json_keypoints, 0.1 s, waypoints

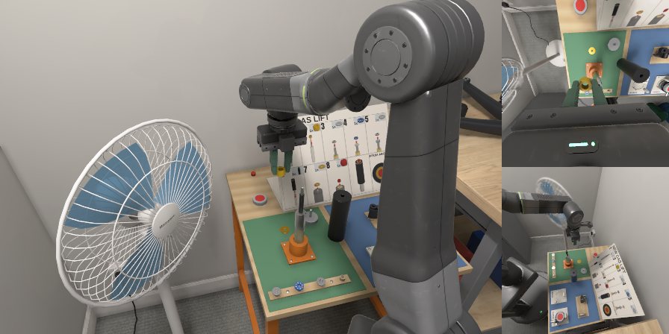R 423 -298 268, 1 0 -100, -74 -67 -1, 24. Base. Camera 167 347 765, 38 -72 -58, -89 -45 -3
{"arm": {"points": [421.6, -298.2, 387.5, 439.1, -283.7, 267.7, 406.8, -312.8, 267.4]}, "base": [0.0, 0.0, 0.000]}

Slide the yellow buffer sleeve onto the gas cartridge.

{"arm": {"points": [357.2, -278.3, 424.6, 365.7, -272.1, 304.6, 349.9, -285.2, 304.6]}}
